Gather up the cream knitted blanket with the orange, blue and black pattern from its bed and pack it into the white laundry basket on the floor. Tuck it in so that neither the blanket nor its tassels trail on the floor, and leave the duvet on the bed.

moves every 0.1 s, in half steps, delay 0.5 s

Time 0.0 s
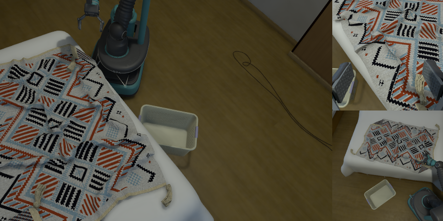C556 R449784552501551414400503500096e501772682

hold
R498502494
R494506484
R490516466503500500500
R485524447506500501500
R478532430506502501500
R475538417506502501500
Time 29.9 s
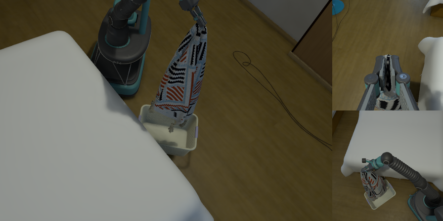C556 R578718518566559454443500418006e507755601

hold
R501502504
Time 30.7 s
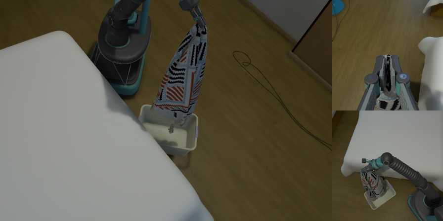C556 R578719518566559454443500418006e507754602

R506600501501500502500
R501606492503498503500
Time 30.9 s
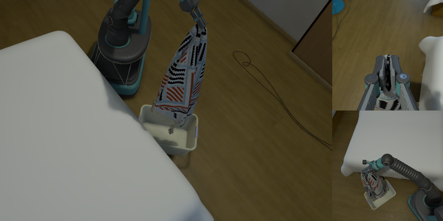C556 R579723520567559454443500418006e502749612

R500608484504496505500
R495606481504496505500
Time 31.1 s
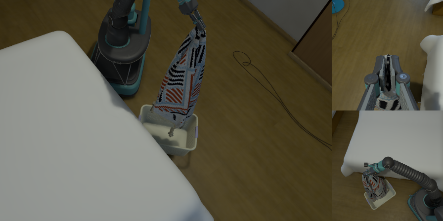C556 R580729522567559454443500418006e500747616

R495608481504496505500
R494608484502496506500
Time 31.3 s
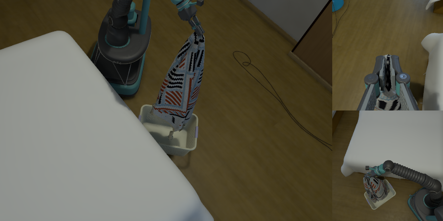C556 R581741522566559454443500418006e495743625

R495610488502496506500
R496610493504496505500
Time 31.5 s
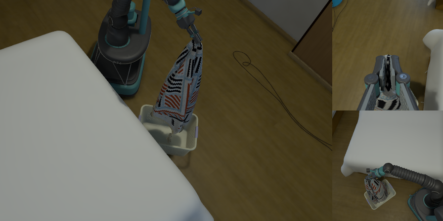C556 R581750521566560455444500417006e494743626

R496608495504496505500
R497608497504496507500
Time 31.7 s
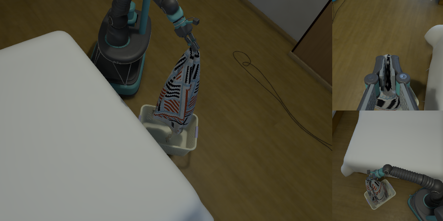C556 R581762519566562457445500416006e494743626

R499608498504496507500
R498610501504496505500
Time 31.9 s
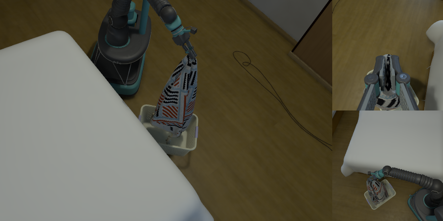C556 R580774517565564459447500415006e494743625

R498610501504496505500
R498610501502496506500
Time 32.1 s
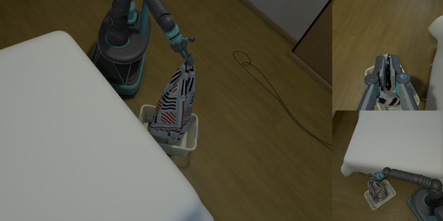C556 R580786517565565461448500415006e495743624

R501608502501496504500
R501610502503498503500
